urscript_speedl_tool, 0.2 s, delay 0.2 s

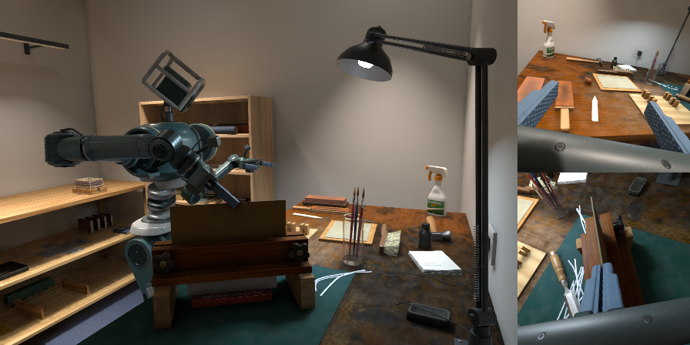R -68 197 847, 72 69 10, 14 0 -99, 2. L 18 235 1788, 75 7 -66, -66 -1 -75, 110. Base. Camera 454, 0 15 99, 100 3 0

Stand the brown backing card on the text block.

speedl(in_tool([-0.095, -0.003, 0.090, 0.00, 0.00, 0.00]), a=5) # right
rq_move(255) # right
speedl(in_tool([0.000, 0.000, 0.000, 0.00, 0.00, 0.00]), a=5) # left
rq_move(0) # left
set_base([0.000, 0.000, 0.00])
